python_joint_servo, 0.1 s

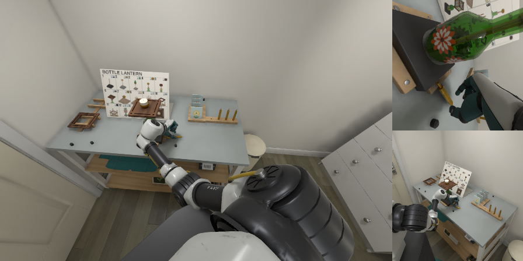R joints 30 -4 66 -49 -77 28, 544 -323 763, -29 -45 -85, 84 -54 0, 16, tips 15 25 124, 15 68 125, 6 44 75, -10 41 66, -21 39 60. Torso joints 304. Base. Head -41 46. Camera 85 -56 1401, 47 -46 -75, -66 -75 4
arm.servo_j([0.528, -0.076, 1.154, -0.859, -1.349, 0.487])
arm.gripper.move(0.016)
arm.move_thumb(0.015, 0.025, 0.124)
arm.move_index(0.015, 0.068, 0.125)
arm.move_middle(0.006, 0.044, 0.075)
arm.move_ring(-0.010, 0.041, 0.066)
arm.move_little(-0.021, 0.039, 0.060)
torso.move(0.304)
base.move(0.000, 0.000, 0.000)
head.move(-0.718, 0.802)

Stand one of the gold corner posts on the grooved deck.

arm.servo_j([0.530, -0.077, 1.147, -0.861, -1.346, 0.491])
arm.move_thumb(0.015, 0.025, 0.125)
arm.move_little(-0.021, 0.039, 0.059)
